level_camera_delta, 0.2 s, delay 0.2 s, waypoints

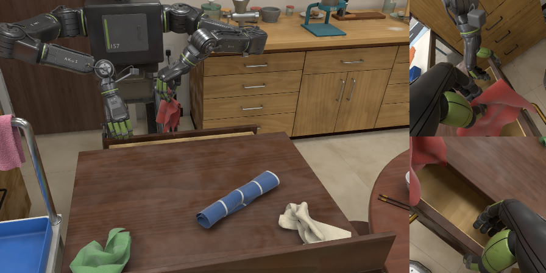R -268 699 1118, 9 97 21, 37 17 -91, 43, tips 15 18 124, 21 76 125, 3 76 125, -13 77 121, -27 79 109. L -115 571 1133, -5 100 -2, 98 6 20, 0, tips 15 -40 123, 21 -55 125, 4 -54 125, -12 -49 122, -27 -51 109. Base. Camera 1496, 1 54 84, 100 -1 0

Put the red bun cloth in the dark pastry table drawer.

R502510496500500500501t500499500i500500500m500500500r500500500l500500500 L499500500t500494498i500505499m500502499r500499500l499499500 B501500500
